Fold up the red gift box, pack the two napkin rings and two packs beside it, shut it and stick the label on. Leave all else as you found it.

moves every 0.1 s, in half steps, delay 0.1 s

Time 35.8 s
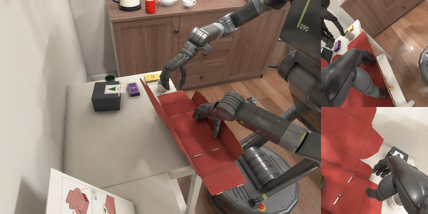C542 R510636438496593464408482465045t515517624i521577626m504577625r488578622l473580609e583605526 L547655400500600500534500406088t515505624i521402625m504402625r488401621l473404606e611604326

R472502516496498497500i500501500m500501500 L478496489499500503500
R490500506 L457494476498500505500
L447494454495502516500
L451498438491506525500
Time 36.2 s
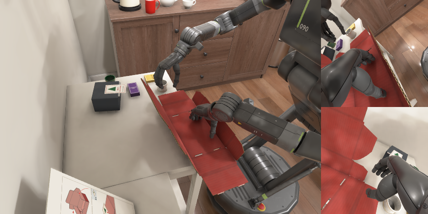C542 R506636440497593462408483465047t515516624i521578625m504578625r488578622l473580609e582603526 L540655396496600499533500406088t515505624i521402625m504402625r488401621l473404606e608603326

L458500429490506531500
L463502434491506528500
L475508452493504520500
L486512476495502512500
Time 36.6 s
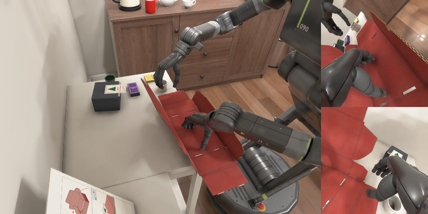C542 R507636440497593463408483465047t515516624i521578625m504578625r488578622l473580609e582603526 L531656383478597493529500404088t515505624i521402625m504402625r488401621l473404606e611601322

L497516490
R502498499 L500522496498500501500
Li499502501
Li499503501
